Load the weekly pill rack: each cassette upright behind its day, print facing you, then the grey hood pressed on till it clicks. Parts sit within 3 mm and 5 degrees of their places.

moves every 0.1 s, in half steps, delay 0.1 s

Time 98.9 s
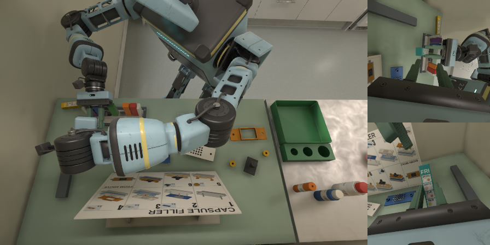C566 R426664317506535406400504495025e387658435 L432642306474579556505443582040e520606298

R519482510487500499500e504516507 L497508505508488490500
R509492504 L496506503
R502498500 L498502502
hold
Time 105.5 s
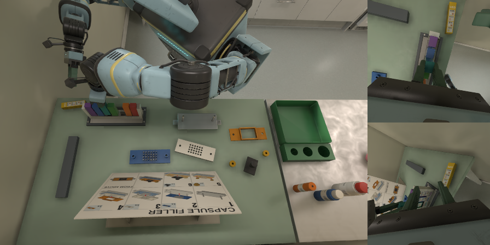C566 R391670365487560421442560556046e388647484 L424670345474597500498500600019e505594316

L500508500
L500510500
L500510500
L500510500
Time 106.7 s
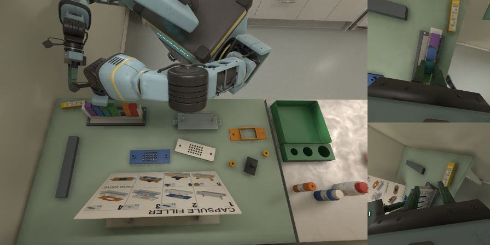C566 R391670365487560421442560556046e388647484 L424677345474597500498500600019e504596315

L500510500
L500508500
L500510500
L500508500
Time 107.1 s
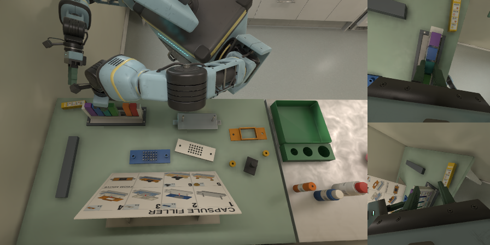C566 R391670365487560421442560556046e388647484 L424678345474597500498500600019e504596316

L500500500
hold
hold
hold
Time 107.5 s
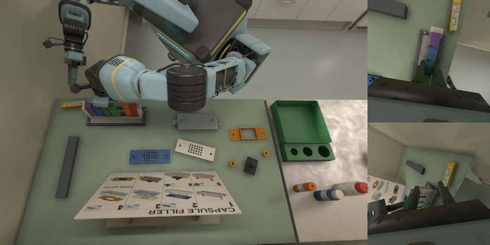C566 R391670365487560421442560556046e388647484 L424678345474597500498500600019e504596316

hold
hold
R495506495510506498500 L498500500500500500515
R491514488520512498500
R488518480532518495500
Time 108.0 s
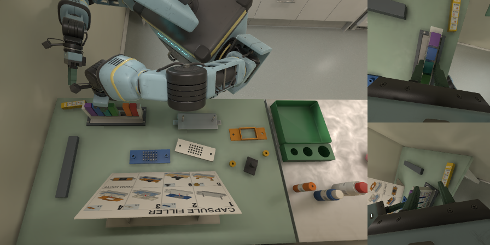C566 R390672364484566427445556562046e386648479 L424678346474597500498500600034e503596316

R483520479542524495500 L500496498
R483520479546526497500 L502476500
R484520481546528497500 L500452500502498502500
R485520485547530498500 L497438495511492506500
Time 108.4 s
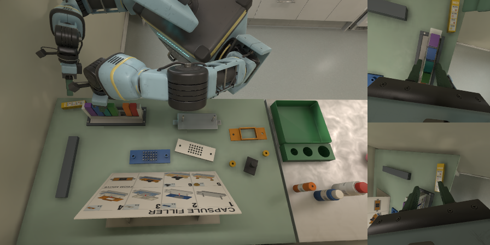C566 R386676360476586456461533586046e382648455 L424673345473596500497499600034e505594316

R485522489545530501500 L491434488523484512500
R491524494539526502500 L483434469536478517500
R496522499531522502500 L472436453545474521500
R496518501521514502500e504486462 L465438438551472520500
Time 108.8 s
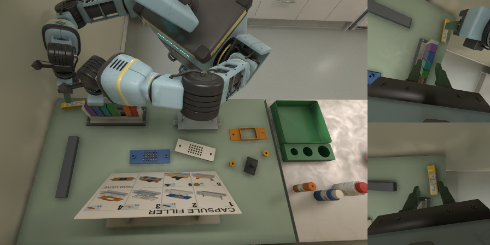C566 R384681358469595488480505598046e384647437 L420658339460590518483473595034e515597306

R498514502513508501500e501484484 L463440432552474516506
R498508502 L468446435546480513500
L475456448537484511500
L485470466524490505500
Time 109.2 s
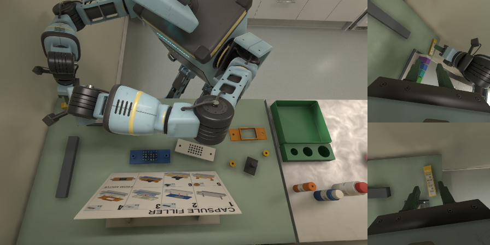C566 R383683358469595495483500599046e384645434 L414647326448577538474444578040e519605299

L492482479511496502500
L494490491504498501500
hold
hold
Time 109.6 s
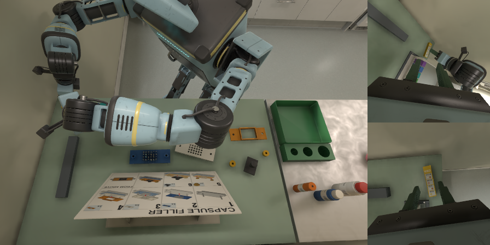C566 R383683358469595495483500599046e384645434 L412643322445572542472437572040e519609298

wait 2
R500522502 L518484486507500496500
R498542502500502500500 L536466468515500495500
R498552500 L554450446523502491500
R496552501 L569438437530504486500
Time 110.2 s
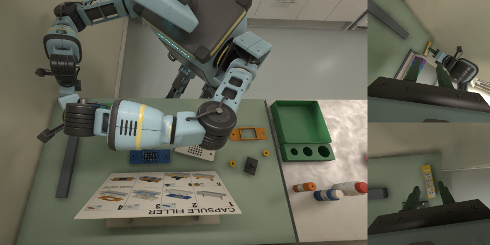C566 R383688359469595495484500599046e384647435 L416640319446571546471433569040e522609296

R494546501 L576430431536504484500e527496490
R494538499500500500475 L574430436537504482500
R496526499 L562442452537504480500
R500516500 L544464475534506479500
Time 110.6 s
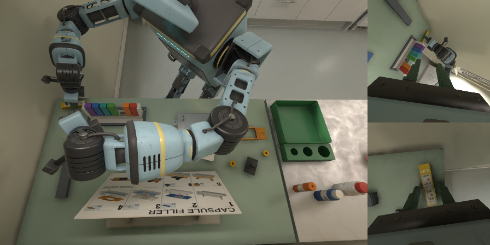C566 R382698359468595495484500599046e385651436 L432625305455562564465422551040e527609294

R500506500 L522486496523506485500
L504500507512502491500
L498504509
R498504500500500498495 L496502503502500498500
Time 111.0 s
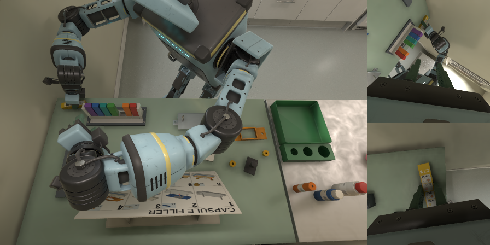C566 R382699359468595495484500599025e385652436 L438621302463554576457418537040e524611295

L498500500
hold
hold
R500500500
R500482500
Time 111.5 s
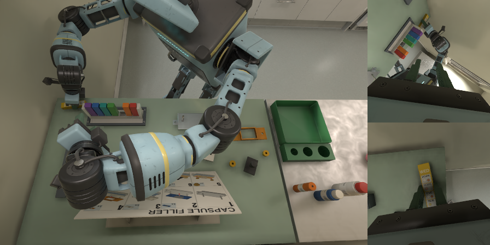C566 R382699359469595495484500599025e385652436 L437621303464553577456418537040e523611295

R502458500
R505438497497490496500
R511430494496476491500
R521424483493458485500
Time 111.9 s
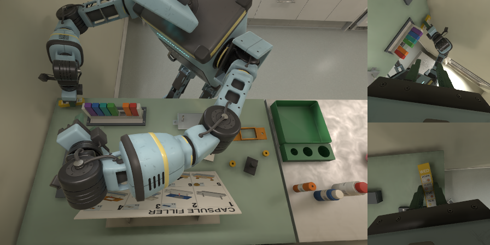C566 R383692358470595493481501598025e384649436 L437621302464553577456418537040e523611295

R535420472488446482500
R548416464484440483500
R555414460483438485500e500470490
R562412454479438488500
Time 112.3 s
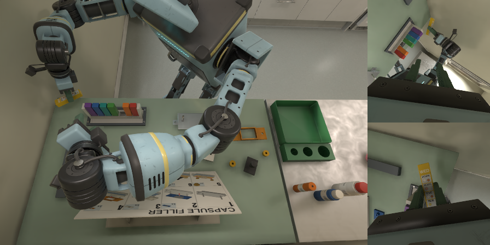C566 R391672352490596475442515580025e383641436 L437621303464553577456418537040e523611295

R569412447476440491500
R574418444474442493500
R578418443470442494500
R580422443467442497500
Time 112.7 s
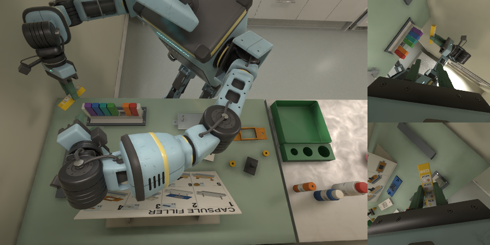C566 R407652340512590457415532542025e385637428 L437621302464553577456418537040e523611295

R578428443463446498500
R578436443461448500500
R575446446460450502500
R562460454464458503500
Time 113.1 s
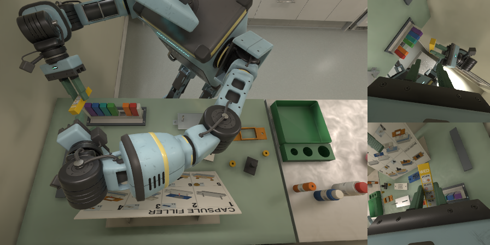C566 R424637328534575444407537495025e389638419 L437621303464553576456418537040e523610295

R548472464470468502500
R534484475480482500500
R523492483
R512496491498498500500
